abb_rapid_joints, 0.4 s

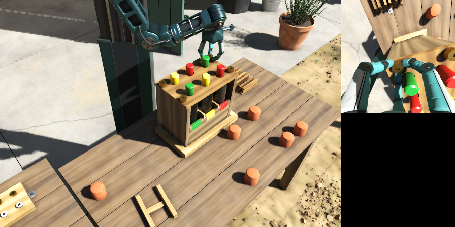R joints -99 19 98 41 -104 113, -51 389 288, 0 0 -100, 100 0 0, 23, tips 0 -21 151, 16 9 151, -17 10 151. Torso joints 833. Base. Camera 1038 324 1037, -69 -7 -72, -10 100 0
MoveAbsJ [-98.7,18.6,97.5,41.1,-104.4,113.3], vmax, fine, tool0;
g_MoveTo 23.1;
Set_thumb [0.0,-20.8,150.9];
Set_index [16.1,9.3,151.2];
Set_middle [-17.5,10.1,151.0];
Set_torso [833.3];
Set_base [0.0,0.0,0.0];

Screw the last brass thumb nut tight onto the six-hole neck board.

MoveAbsJ [-102.3,12.4,106.9,24.4,-86.9,145.8], vmax, fine, tool0;
g_MoveTo 6.5;
Set_thumb [0.0,-11.8,147.6];
Set_index [2.2,1.8,144.5];
Set_middle [-2.9,1.7,143.7];
Set_base [-0.3,0.0,0.0];
